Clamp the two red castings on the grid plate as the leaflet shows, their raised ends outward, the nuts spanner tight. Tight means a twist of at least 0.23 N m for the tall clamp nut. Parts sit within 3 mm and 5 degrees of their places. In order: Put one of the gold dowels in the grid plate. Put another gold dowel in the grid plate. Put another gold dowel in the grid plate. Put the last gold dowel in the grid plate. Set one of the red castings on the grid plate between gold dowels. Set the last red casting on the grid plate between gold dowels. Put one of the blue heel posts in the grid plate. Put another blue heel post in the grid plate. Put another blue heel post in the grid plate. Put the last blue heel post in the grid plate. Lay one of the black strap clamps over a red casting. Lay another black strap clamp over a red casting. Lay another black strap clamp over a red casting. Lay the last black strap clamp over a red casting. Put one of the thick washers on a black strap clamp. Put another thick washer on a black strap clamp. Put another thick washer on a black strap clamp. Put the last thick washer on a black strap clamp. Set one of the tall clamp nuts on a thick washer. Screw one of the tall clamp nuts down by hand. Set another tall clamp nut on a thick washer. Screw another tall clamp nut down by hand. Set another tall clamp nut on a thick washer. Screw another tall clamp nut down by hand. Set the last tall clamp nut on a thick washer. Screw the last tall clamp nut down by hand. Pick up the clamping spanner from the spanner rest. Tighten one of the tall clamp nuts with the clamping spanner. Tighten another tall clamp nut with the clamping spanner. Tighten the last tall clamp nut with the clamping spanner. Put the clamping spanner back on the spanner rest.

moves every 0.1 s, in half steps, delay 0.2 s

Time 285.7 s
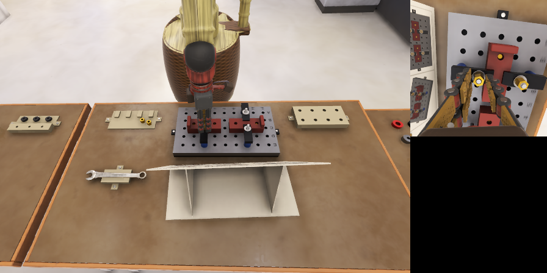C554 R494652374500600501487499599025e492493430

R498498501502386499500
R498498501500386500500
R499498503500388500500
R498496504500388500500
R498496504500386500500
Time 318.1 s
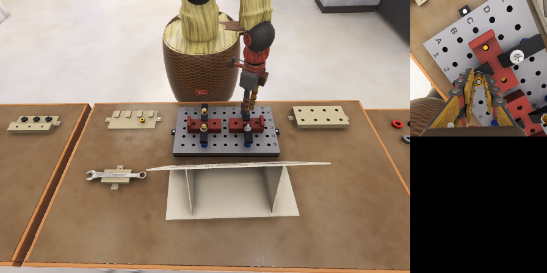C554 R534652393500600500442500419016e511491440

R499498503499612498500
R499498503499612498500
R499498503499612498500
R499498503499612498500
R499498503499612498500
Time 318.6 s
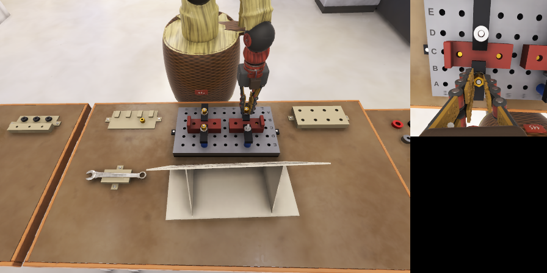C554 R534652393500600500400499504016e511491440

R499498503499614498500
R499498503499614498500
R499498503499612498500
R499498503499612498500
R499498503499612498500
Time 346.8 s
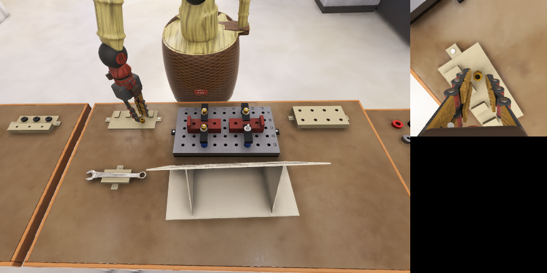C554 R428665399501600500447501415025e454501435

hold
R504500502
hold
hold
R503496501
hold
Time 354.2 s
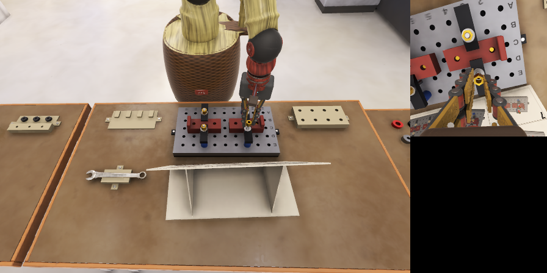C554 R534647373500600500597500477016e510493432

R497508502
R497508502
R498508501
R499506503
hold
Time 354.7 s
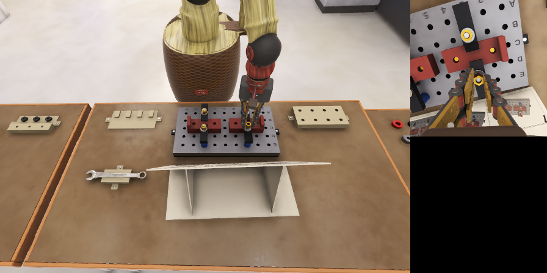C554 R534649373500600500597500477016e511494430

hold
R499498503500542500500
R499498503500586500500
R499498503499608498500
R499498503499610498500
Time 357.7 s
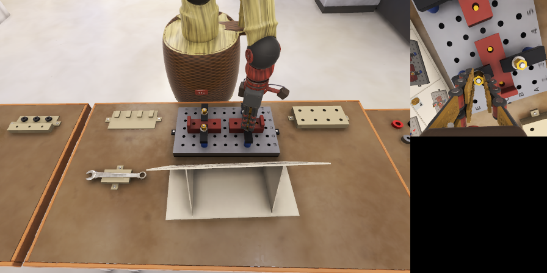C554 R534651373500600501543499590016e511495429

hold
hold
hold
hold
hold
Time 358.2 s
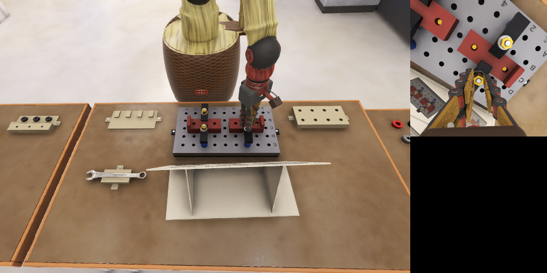C554 R534651373500600501580500559016e511495429

hold
R498496501500494500500
R498496501500456500500
R498496501500414500500
R499496503500392500500
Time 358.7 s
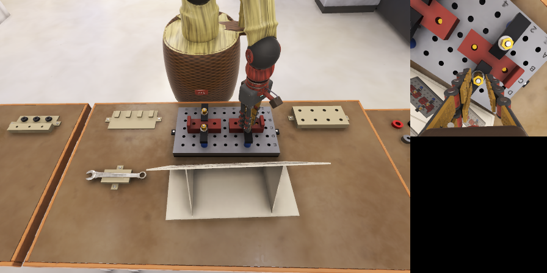C554 R534651373500600501578500563025e511495429

R499496503500388500500
R499496503499386498500
R497498502499386498500
R497498502500386500500
R498496504500386500500
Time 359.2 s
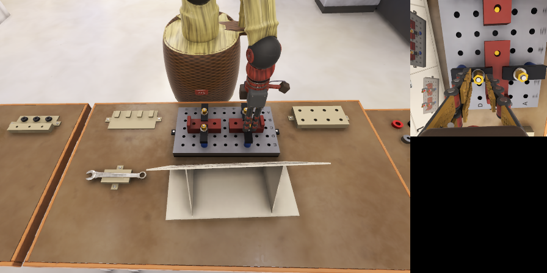C554 R534651373500600500493500600025e511495430

R499496503500386500500
R498496501500388500500
R498496501500388500500
R498496501500386500500
R498498504500386500500
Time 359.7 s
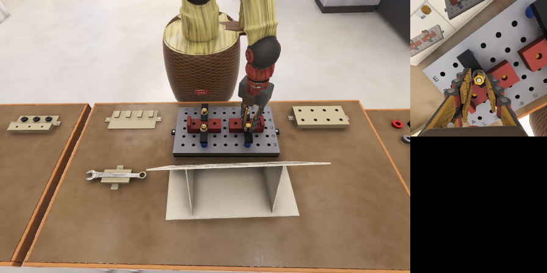C554 R534651373500600500412500548025e511495430

R498498504500386500500
R497496502500388500500
R498496501500388500500
R498496501498386501500
R499496503498386501500
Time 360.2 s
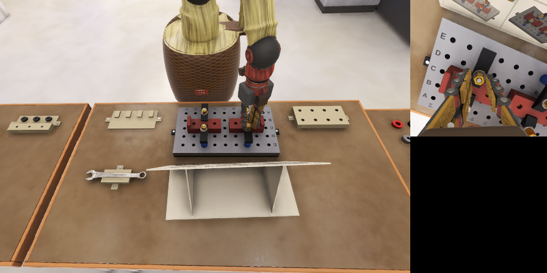C554 R534651373500600501413500451025e511495430

R499496503500386500500
R498496504500386500500
R497498502500386500500
R498496501500388500500
R498496501500388500500
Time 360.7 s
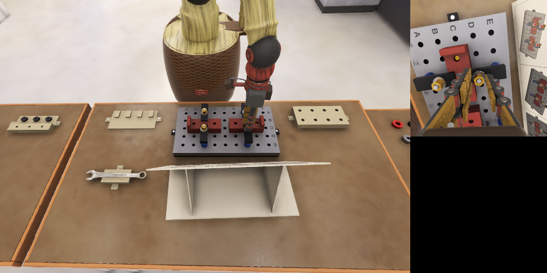C554 R534651373500600500495500400025e511495430

R498496501500386500500
R498498504500386500500
R499498503500394500500
R499496503500432500500
hold
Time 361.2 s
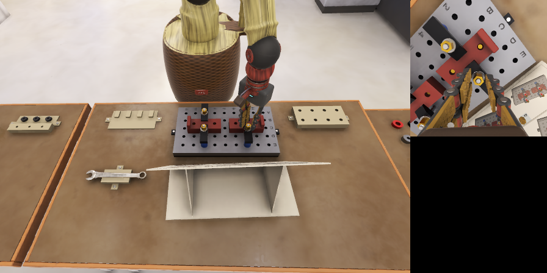C554 R534651373500600501582500442025e511495430

hold
R497498502500500500488
hold
hold
hold
hold
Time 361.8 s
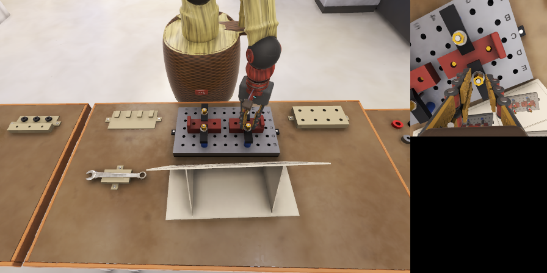C554 R534651373500600501592501460025e511495429

hold
hold
hold
R499496503497500499495
hold
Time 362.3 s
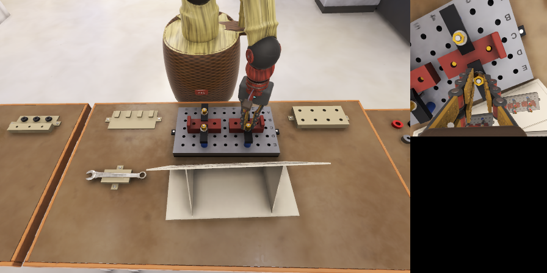C554 R534651373500600501592501460016e511495429

hold
hold
hold
hold
R498496501502544499500
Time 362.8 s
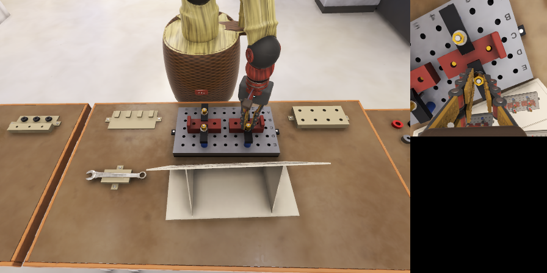C554 R534651373500600500592500460016e511495430

R498496501502590499500
R499496503500612500500
R499496503498612501500
R499496503499612498500
R499496503499614498500
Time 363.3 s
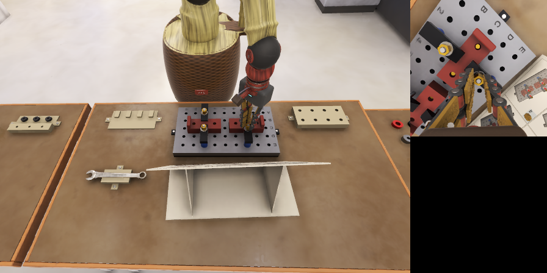C554 R534651373500600501569501427016e511495430

R499496503499614498500
R499496503500614500500
R499496503499614498500
R499496503499614498500
R499496503499612498500
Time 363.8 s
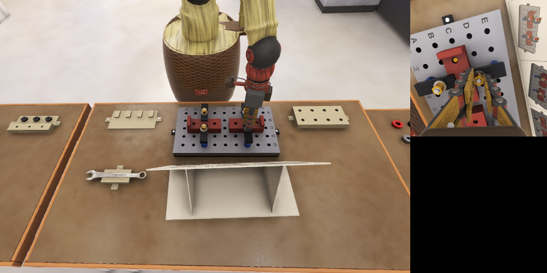C554 R534651373500600500476500403016e512495430

R499496503500612500500
R499496503500614500500
R499496503499614498500
R499496503499614498500
R500496504499614498500
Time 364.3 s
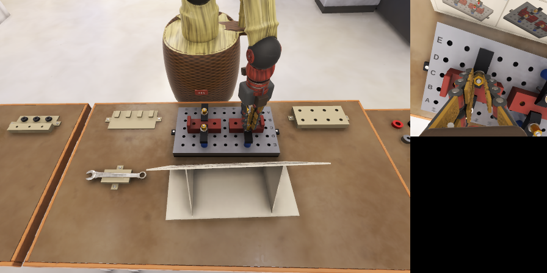C554 R534651373499600500402499478016e512495430

R500496504499614498500
R500496504499612498500
R500496504499612498500
R500496504499614498500
R500496504499614498500
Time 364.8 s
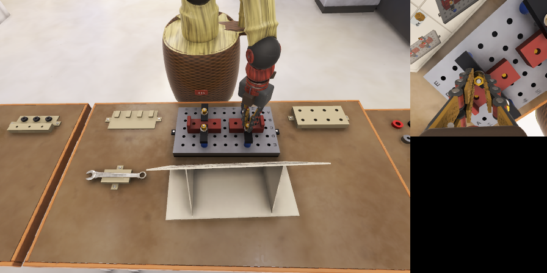C554 R534651373499600500430499571016e512495430

R500496504499614498500
R501496502499612498500
R501496502499612498500
R501496502499614498500
R501496502499606498510
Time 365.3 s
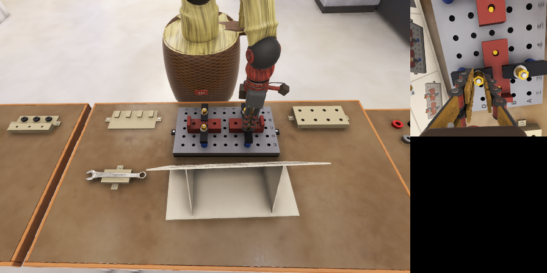C554 R534651373499600500522500598016e512495430

R501496502499568498508
R501496502499528498500
hold
hold
hold
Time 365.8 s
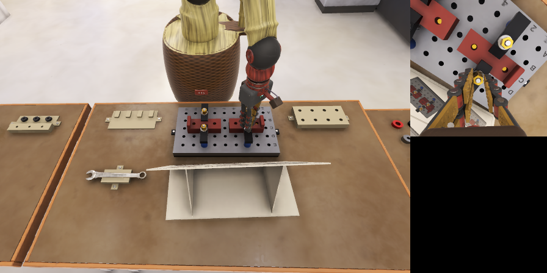C554 R534651373500600500580500560022e512495430

R497496502500492500500
R497496502500458500500
R499496503500420500500
R499498503500398500500
R498498504500392500500
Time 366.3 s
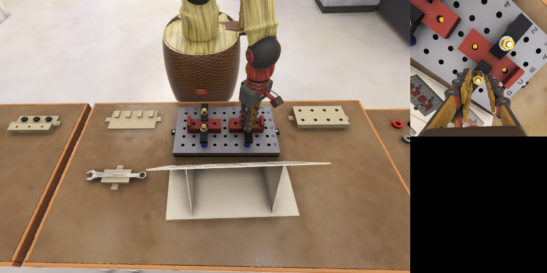C554 R534651373500600500573500568024e511495430

R497496502500392500500
R497496502500392500500
R498496501500392500500
R499498503500394500500
R499496503500394500500
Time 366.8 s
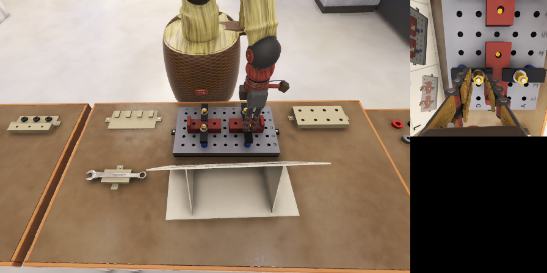C554 R534651373500600500499500600024e511495430

R498496504500392500500
R497496502500392500500
R497498502500394500500
R498498501500394500500
R498496501500392500500
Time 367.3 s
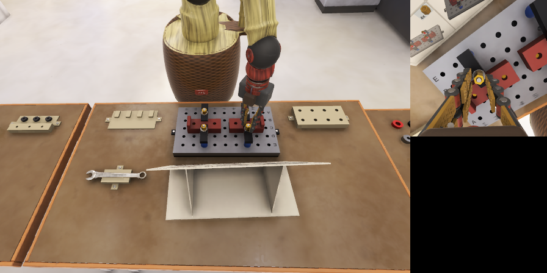C554 R534651373500600500413500548024e511495430

R498496501500392500500
R498496504500394500500
R498496504500394500500
R499496503500392500500
R498498501500392500500
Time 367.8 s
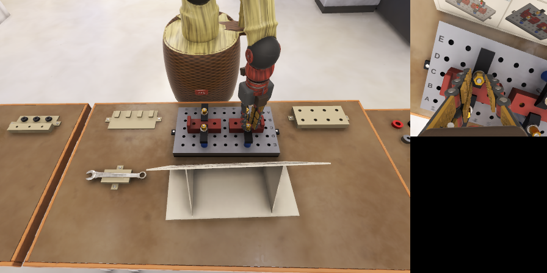C554 R534651373500600500410500457024e511495430

R498498501500394500500
R498496501498394501500
R498496501498400501500
R498496504500434500500
hold
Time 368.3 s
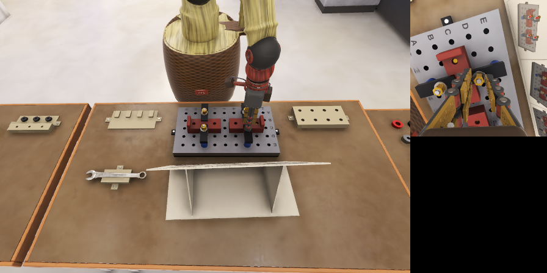C554 R534651373500600500482500402024e511495430

R498496501500496500500
R498498501500500500488
hold
hold
hold
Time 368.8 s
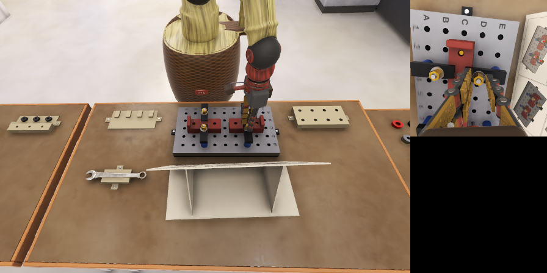C554 R534651373500600501512501401024e511495430

hold
hold
hold
hold
hold
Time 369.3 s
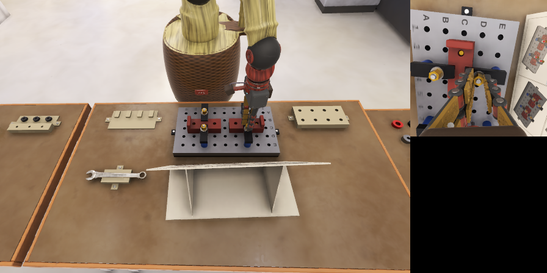C554 R534651373500600501512501401016e511495429

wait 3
R498494504
hold
hold
R498494504500542500500
R498494504500584500500
R499494505500606500500
R499494505500608500500
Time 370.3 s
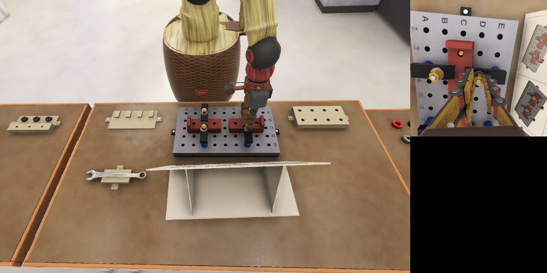C554 R534651373500600501502501400016e511495430

R499494505500610500500
R499494505500610500500
R499494505500608500500
R499494505500608500500
R499494505500608500500
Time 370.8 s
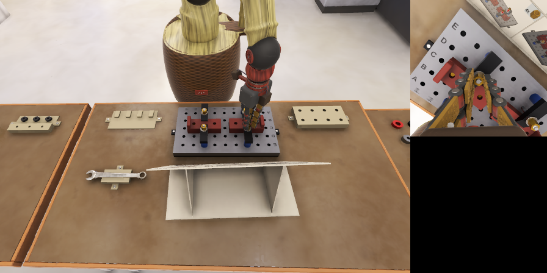C554 R534651373500600500420500440016e511495430

R499494505499608498500
R501494506499608498500
R501494506501608497500
R501494506502608499500
R501494506501610497500
